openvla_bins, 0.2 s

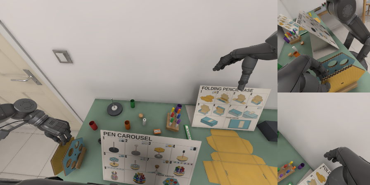R 335 -60 378, 0 69 72, -17 -71 68, 96, tips 15 -12 123, 21 106 124, 4 106 125, -13 107 122, -28 104 102. L -383 247 504, -1 86 52, -100 -3 3, 8, tips 15 -35 124, 23 -58 126, 6 -59 125, -10 -40 66, -21 -39 60. Base. Head 5 46. Camera 690, 0 -69 -72

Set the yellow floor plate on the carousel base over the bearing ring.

128 128 128 128 128 128 255 128 128 128 128 128 128 128 128 128 128 128 128 128 128 128 128 128 128 128 128 128 0 128 127 128 128 130 128 128 130 128 128 128 128 128 128 128 128 128 128 128 128
